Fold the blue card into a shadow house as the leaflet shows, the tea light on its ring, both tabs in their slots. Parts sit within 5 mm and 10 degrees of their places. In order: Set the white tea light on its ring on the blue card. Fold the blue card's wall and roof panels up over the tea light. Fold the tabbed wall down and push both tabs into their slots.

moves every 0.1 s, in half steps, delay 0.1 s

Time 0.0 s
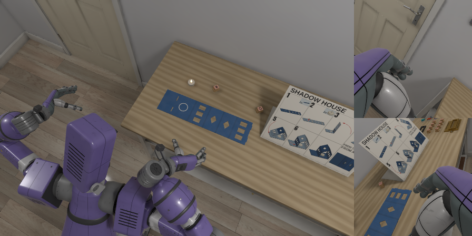C565 R501726325511562578595518473096t515488623i521606624m504606625r487607622e514718241 L382727380580552529538492408096t515512623i521394624m504394625r487393622e294748345

hold
R500496500 L500496500
R501488498e499488497 L498488499e504494505
R499478497e500476496 L499478497e505484503
R499468497e499464495 L501468498e504474500
R498460499e495454492 L501458498e506468501
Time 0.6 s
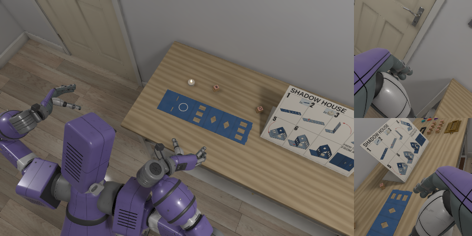C565 R501721324511562578595518473096t515488623i521606624m504606625r487607622e514713240 L382722380580552529538492408096t515512623i521394624m504394625r487393622e296744346

R500452500e492448490 L500450500e510464506
R500452500e492450490 L500452500e510464506
R500456500e493454491 L500456500e508466502
R500464500503500499500e497458493 L500464500e504470498
R500462500e499458495 L500464500503500499500e502468497
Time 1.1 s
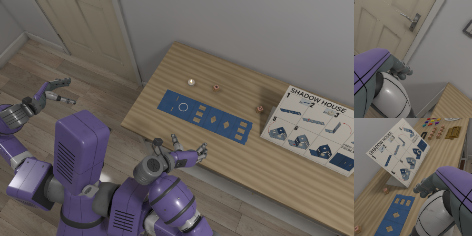C565 R501709324511562578595518473096t515488623i521606624m504606625r487607622e512700237 L382709380580552529538492408096t515512623i521394624m504394625r487393622e298734347

R500462500500500500500e496456495 L500462500e502466497
R500460500e496454495 L500460500500500500500e503464499
R500460500e496456495 L500462500e504462500
R500462500e496456495 L500460500e503464499
R500460500e496456495 L500460500e504464500
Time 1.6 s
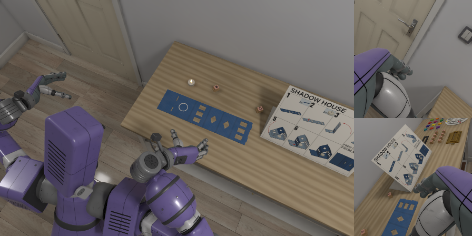C565 R501698324511562578595518473096t515488623i521606624m504606625r487607622e511688236 L382699380580551529538493408096t515512623i521394624m504394625r487393622e299725346

R500458500e494454494 L500458500e506464501
R500458500e494454494 L500458500e504462500
R500460500e496456495 L500460500e503464499
R500460500e496456495 L500460500e503464499
R499458502e496454495 L500458500e504462500
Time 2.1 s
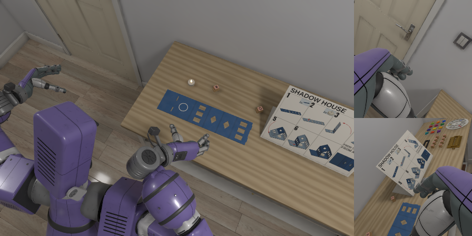C565 R501686324511562578595518473096t515488623i521606624m504606625r487607622e510675235 L382687380581551530538493408096t515512623i521394624m504394625r487393622e300715346

R500458500e494454494 L502458501e506462501
R500462500e496456495 L502462501e503464499
R502460501e496454495 L500460500e504464498
R502460501e496452495 L499460502e504464498
R499466502e498454496 L499466502e500466493
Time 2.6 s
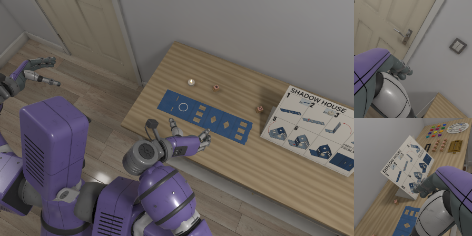C565 R501675324511562578595518473096t515488623i521606624m504606625r487607622e508662233 L382676380580551530538493408096t515512623i521394624m504394625r487393622e301704346

R499476502e499462497 L502478501e498476492
R502490501e498478499 L502490501
R502498501497500501500e500492500 L501498503
hold
hold
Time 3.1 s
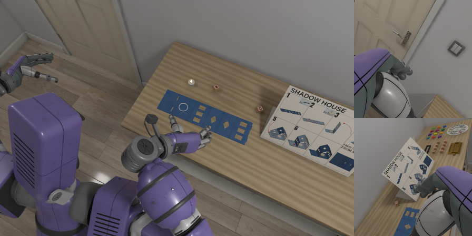C565 R501672325511563577595517473096t515488623i521606624m504606625r487607622e508657233 L382673381580552529538493408096t515512623i521394624m504394625r487393622e301701345

hold
hold
B501500498
B503498490
B507496478
R502500501 B512493464
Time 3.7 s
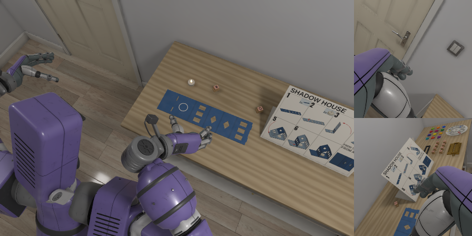C565 R502672323513563577594517471096t515488623i521606624m504606625r487607622e508657231 L385673381581551528536493407096t515512623i521394624m504394625r487393622e305701349

B516491452
B520489442
B522487434
B523486431
B524485426
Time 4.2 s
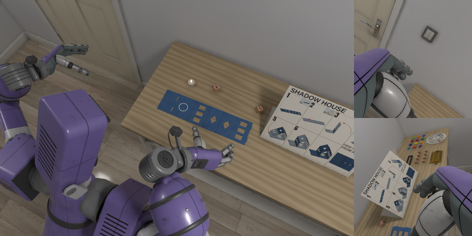C565 R522672308528563573586517452096t515488623i521606624m504606625r487607622e508657215 L419673389585551510516493402096t515512623i521394624m504394625r487393622e336701376

B524485424
L500500500499500502500 B524485427
B522487432
B519488440
L497498498 B517490447
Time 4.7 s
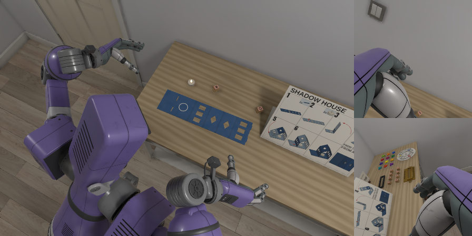C565 R542672282547563562570518430096t515488623i521606624m504606625r487607622e503657196 L465673388584552486489492401096t515512623i521394624m504394625r487393622e381701398

B514492460
B510495470
B505497484
hold
hold
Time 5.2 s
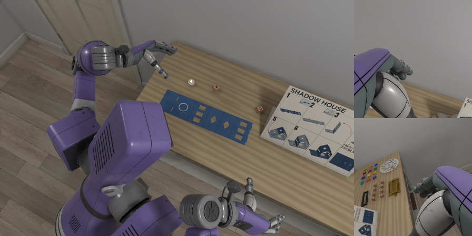C565 R549672269554563556561518423096t515488623i521606624m504606625r487607622e501657190 L485673384582552477477492403096t515512623i521394624m504394625r487393622e398701402

hold
hold
hold
hold
hold
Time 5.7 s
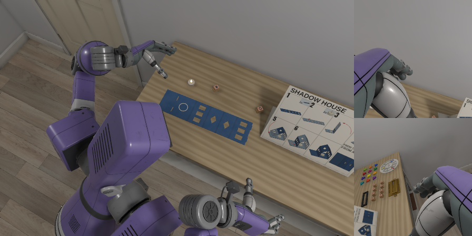C565 R548672269554563557561517423096t515488623i521606624m504606625r487607622e501656191 L484673384582552477478492403096t515512623i521394624m504394625r487393622e398701402

R499518521525498520500t500505501i500495501m500495500r500495500 L509506505502504504500t500496501i500505501m500505500r500505500
R499536544550496541500t500510501i500490501m500489500r500489500 L520514510508510507500
R499540556563498551500t500511501i500488501m500488500r500488500 L528518512508512510500i500505501m500505500r500505500
R494532561568500557500t500513500i500488500m500488500r500488500 L530522513510514511500t500494500i500505500m500505500r500505500
R489520561569502560500t500512500i500489500m500488500r500488500 L532526517512516512500t500496500i500503500m500501500r500505500
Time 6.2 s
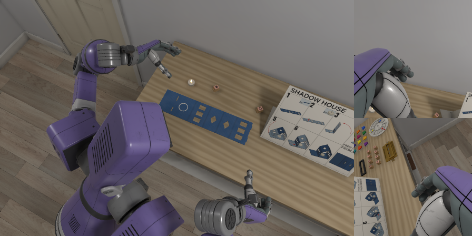C565 R546679282532547582546568443078t515500624i521592626m504593625r488594622e511668190 L489677386576559473470496405091t515507624i521401626m504400625r488399622e400703402

R487508560569504564500t500512500i500489500m500488500r500488500 L534530518512516512500t500489502i500505501m500503500
R492498556566508565500t500513500i500489500m500488500r500488500 L534534521513516513500t500499500i500501500m500502500
R496490554563510566500t500512500i500488500m500488500r500488500 L536536522513518513500t500492501i500504500
R501482549559510568500t500510500i500489500m500488500r500489500 L535538523514518511500t500486500i500508500m500504500
R508476545558510570500t500507500i500495500m500495500r500495500 L532542524516516512500t500503499i500498499m500501500
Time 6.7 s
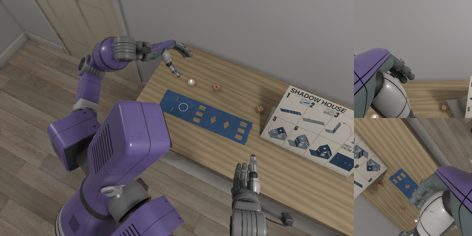C565 R544676298523507597486599497041t515519624i521574626m504574625r488575622e522686192 L498687392563571470454503411074t515495625i521408626m504403625r488403622e404707402

R514472539555512572500t500502500i500496500m500496500r500496500 L531544526516516512500i500496500
R522470534552512573500t500503500 L531544526514516511500
R531470530549512574500t500504499i500495499m500497499 L528548524514516511500i500498500
R537470527545512576500t500501500i500499500m500499500 L528550524517516510500
R546476525543512579500 L527550525517516510500
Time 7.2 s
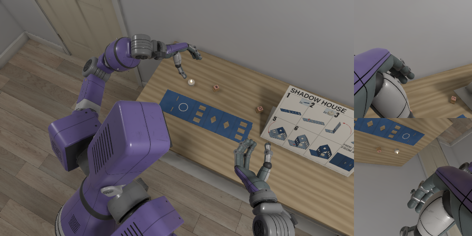C565 R552667307540483590429556542030t515524624i521569625m504570625r488571622e526697195 L506700399550582472440510421084t515503624i521404626m504404625r488403622e408711402

R555482521542512581500t500499500e512524512 L522552525517516510500
R560490520541512580500i500501500e518542520 L520554526517516510500
R565496520537512583500e521544527 L521554527517516510500
R569508520532510582500e520536528 L519554527517514510500
R573520522531510584500 L515556525517514510500
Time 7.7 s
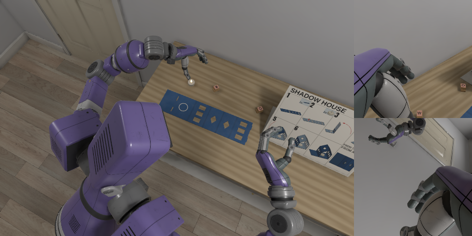C565 R570666312561494579423474558032t515523624i521570625m504570625r488571622e531705201 L511716406537591479427515433084t515503624i521404625m504404625r488403622e410715401

R574534524530510586500 L512556526517514510500
R573544525529510587500 L511558525519514511500
R571558529527512588500 L511558525519516511500
R568568531522512588500 L508556526517516510500
R563582535521512589500 L505558526517514510500
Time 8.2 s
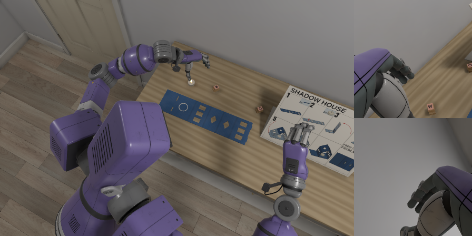C565 R590681319560527575478415548032t515523624i521570625m504570625r488571622e535709208 L513731414525596491416516448084t515503624i521404625m504404625r488403622e412718400

R554592539518512587500 L503556525517514510500
R543606542515512588500 L502556524519516511500e501504498
R531612542511514586500 L500554523519514511500
R518616541506516583500 L497554524517514510500
R505618543504516579500 L497556524517516510500
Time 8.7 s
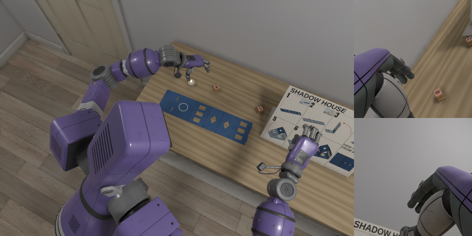C565 R599711331533558574556424534032t515523624i521570625m504570625r488571622e541709218 L513747421514599504408514463084t515503624i521404625m504404625r488403622e412721399

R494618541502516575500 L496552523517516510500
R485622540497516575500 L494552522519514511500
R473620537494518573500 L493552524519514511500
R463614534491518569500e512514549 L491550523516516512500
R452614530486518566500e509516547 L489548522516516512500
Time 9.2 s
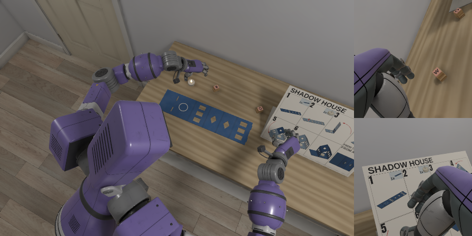C565 R592745341498572570596482522032t515523624i521570625m504570625r488571622e544715231 L511762428505598520403509479084t515503624i521404625m504404625r488403622e413724398

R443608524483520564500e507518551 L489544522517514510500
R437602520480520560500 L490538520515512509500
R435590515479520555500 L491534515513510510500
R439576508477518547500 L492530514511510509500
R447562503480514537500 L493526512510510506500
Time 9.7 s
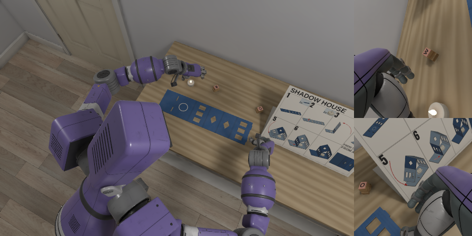C565 R574772346469575559593537502032t515523624i521570625m504570625r488571622e545721244 L508772434498595532400501491084t515503624i521404625m504404625r488403622e414726398

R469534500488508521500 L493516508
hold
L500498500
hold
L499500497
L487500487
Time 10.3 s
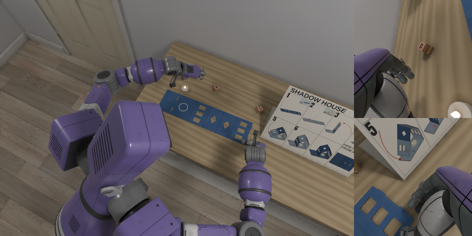C565 R570776345464575556589545496032t515523624i521570625m504570625r488571622e545722247 L508774435498594535400500494084t515503624i521404625m504404625r488403622e413726397

L475500476
L467500469
L466502463
L470502468
L478502478e476490502
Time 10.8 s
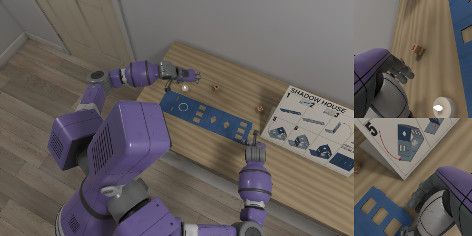C565 R570776345464575556589545496032t515523624i521570625m504570625r488571622e545722247 L500774427498594535400500494084t515503624i521404625m504404625r488403622e403726397

L488500488
hold
hold
hold
L499514502t500496500i500503500m500503500r500503500
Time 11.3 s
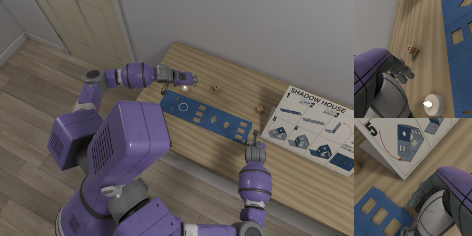C565 R570776345464575556589545496032t515523624i521570625m504570625r488571622e545722247 L498774425498594535400500494084t515503624i521404625m504404625r488403622e402725398

L500528504t500490500i500508500m500508500r500508500
L500534504t500487500i500512500m500512500r500512500
L502532504t500487500i500512500m500512500r500512500
L500534504t500488500i500512500m500512500r500512500
L500534504t500489500i500512500m500512500r500512500
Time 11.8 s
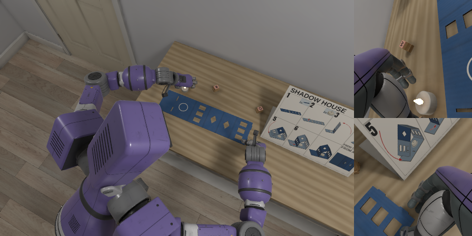C565 R570776345464575556589545496032t515523624i521570625m504570625r488571622e545722247 L498782426498594535400500494053t515487624i521419626m504419625r488418622e402728396

L501528503t500490500i500512500m500512500r500512500
L500520500t500491500i500512500m500512500r500512500
L499512502t500491500i500506500m500505500r500505500
Lt500502500i500501500r500505500
Lt500498499i500503499r500504500
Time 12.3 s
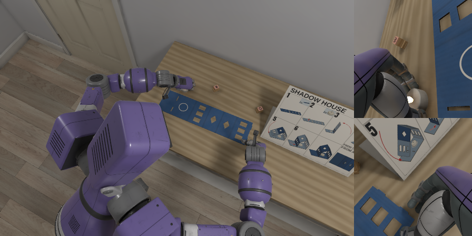C565 R570776345465575556589545496032t515523624i521570625m504570625r488571622e545722247 L498786426499594535400501494032t515478625i521430626m504431626r488432622e403730396

Lt501493498i500505498m500502498
Lt501489498i500507499
Li500506499m500502499
Lt501490498i500507499m500504500r500501500
Li500508498r500502500
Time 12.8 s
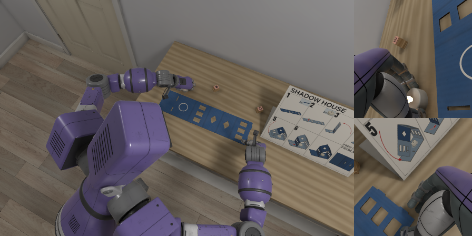C565 R570776345464575556589545496032t515523624i521570625m504570625r488571622e545722247 L498787427499594535400501494031t515477624i521431625m504431625r488436622e403730396

Lm500505499
Lt500490498
L497500498
L496480491499502502500
L496458479499508502500t500491498i500507499m500503499
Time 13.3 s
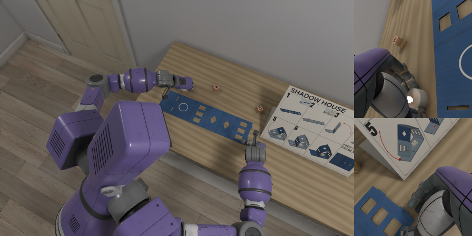C565 R570776346464575556589545496032t515523624i521570625m504570625r488571622e545722247 L498785426498594534400500494031t515477624i521431625m504432625r488438622e402729396

L494452452500516500500t500493499i499505499
L491466425500524500500
L489482409500530500500t501492499i499506499
L488498411500530500500t501490498i500506499
L490512427499524502500t501489498i500507499
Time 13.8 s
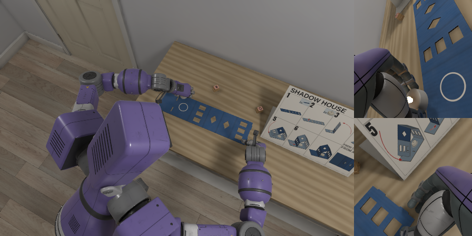C565 R570776345464575556589545496032t515523624i521570625m504570625r488571622e545722247 L496778406506594534401500517031t515478624i521432626m504432625r488438622e396726396

L494518452499516502500
L498514473t501491498i500506498
Lt500493499i500505499
hold
hold
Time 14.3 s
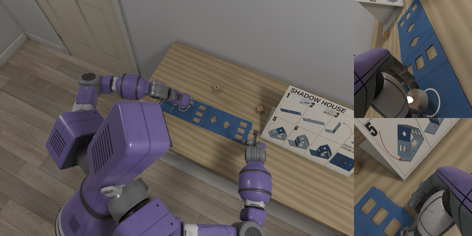C565 R570776345464575556589545496032t515523624i521570625m504570625r488571622e545722247 L495780399508594534403500524031t515478624i521432626m504432625r488438622e395727396

L501512498
L502524497
L501526498
L500522500
L500514500
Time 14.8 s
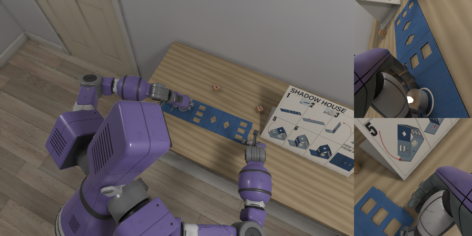C565 R570776345464575556589545496032t515523624i521570625m504570625r488571622e545722247 L496785399508594534403500524031t515478624i521432626m504432625r488438622e396729395

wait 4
L500500500t501496500i500503500m500501500
L500498500t500501500i500501500m500501500
L500496500i500499500m500499500r500499500
L502492501t500501500i500498500m500498500r500498500
L502482501t500501500i500497500m500497500r500497500
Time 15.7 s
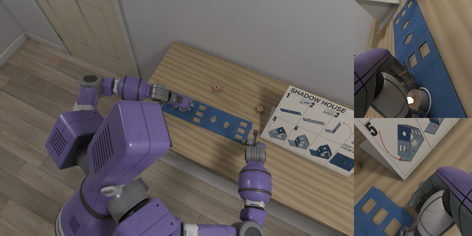C565 R570776345464575556589545496032t515523624i521570625m504570625r488571622e545722247 L496785399508594534403500524034t515480625i521431626m504431625r488437622e396729395

L500472500t500503500i500497500m500497500r500496500e498482508
L500462500t500508500i500491500m500491500r500489500
L500458500t500509500i500489500m500489500r500484500
L500464500t500506500r500485500
L500476500
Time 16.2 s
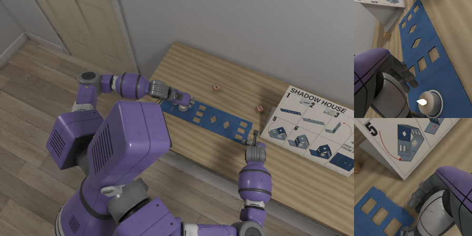C565 R570776345464575556589545496032t515523624i521570625m504570625r488571622e545722247 L496776399508594534403500524052t515488625i521420626m504420626r488423622e395725397

L500486500
hold
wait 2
Li499499500m500501500
Lt500505501i498493501m501511496r500506498
Lt500514501i496485500m501530479r501527488
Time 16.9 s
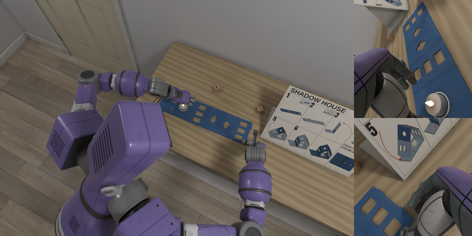C565 R570776345464575556589545496032t515523624i521570625m504570625r488571622e545722247 L496774399508594534403500524056t515489625i521417626m504418625r488417622e395724397

Lt500520499i495482499m502536460r502539468
Lt500518497i496484497m502525457r502534455
Lm501510474r502516459
hold
Lm500500495
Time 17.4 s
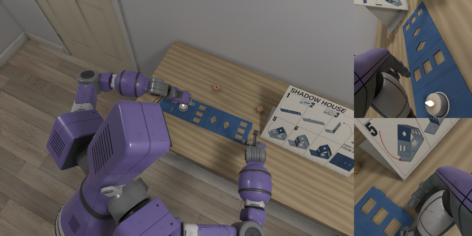C565 R570776345464575556589545496032t515523624i521570625m504570625r488571622e545722247 L496774399508594534403500524071t515512623i515395624m506457579r490460572e395724397

Lr500500497
L504496500t501489502i500505502
L513486498496502502500t501484502i500511502
L522480494493502503500t500485499
L533480492491504504500t500489493i500512497
